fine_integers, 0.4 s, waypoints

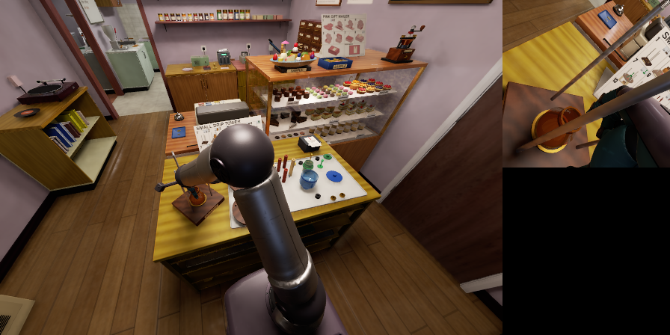R 557 231 163, 2 -6 -100, 99 11 1, 46, tips 15 6 124, 15 89 125, 6 44 75, -10 40 66, -22 39 60. Base. Camera 21 130 773, 68 -22 -70, -30 -95 0
55694,23143,16310,20620,23013,-445,4572,1518,578,12428,1500,8904,12542,638,4395,7458,-1001,4040,6619,-2155,3928,5968,0,0,0

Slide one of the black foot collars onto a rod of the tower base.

47302,17264,18264,23840,19339,-1129,2811,1513,1453,12434,1501,7950,12558,631,4365,7511,-1003,4041,6619,-2090,3942,5921,0,0,0
